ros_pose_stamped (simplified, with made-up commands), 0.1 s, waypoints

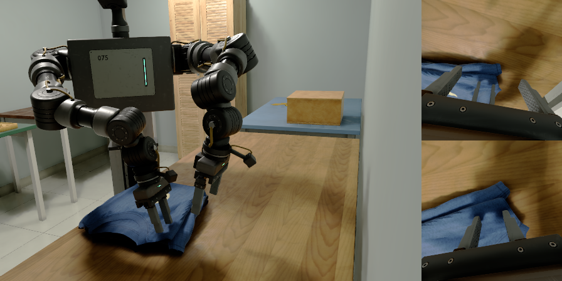R 563 94 63, 14 22 -96, 85 -52 1, 42. L 629 204 153, -14 -21 -97, 85 -53 -1, 110. Base. Camera 1447 84 527, -95 16 -26, 18 98 -4
right_pose: {position: {x: 0.5628, y: 0.0943, z: 0.0632}, orientation: {x: -0.865, y: -0.485, z: -0.118, w: 0.061}}
right_gripper: {position: 0.0418}
left_pose: {position: {x: 0.6288, y: 0.2036, z: 0.1527}, orientation: {x: 0.866, y: 0.483, z: -0.113, w: 0.060}}
left_gripper: {position: 0.1095}
base: {forward: 0.0000, left: 0.0000, turn_left: 0.000}

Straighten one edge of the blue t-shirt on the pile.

right_pose: {position: {x: 0.5617, y: 0.0935, z: 0.0668}, orientation: {x: -0.864, y: -0.486, z: -0.116, w: 0.060}}
right_gripper: {position: 0.0422}
left_pose: {position: {x: 0.6288, y: 0.2036, z: 0.1526}, orientation: {x: 0.868, y: 0.483, z: -0.105, w: 0.058}}
base: {forward: 0.0000, left: 0.0000, turn_left: -0.001}
